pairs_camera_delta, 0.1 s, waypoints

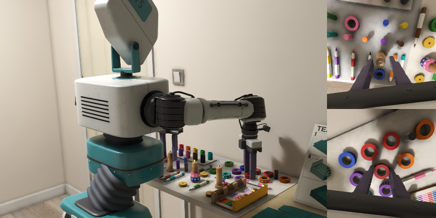R 373 283 1573, 5 98 19, 21 18 -96, 41. L 28 219 1668, 5 98 20, 84 7 -53, 46. Base. Camera 618, -4 -98 -20

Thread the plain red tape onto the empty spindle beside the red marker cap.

R: position x=-1 y=+0 z=+0 rotation rx=+0.3 ry=-0.1 rz=+0.3 grip=-5 | L: position x=+0 y=+0 z=-1 rotation rx=-0.2 ry=+0.4 rz=+0.8 grip=+8 | base forward=+0 left=+0 turn_left=+0.0
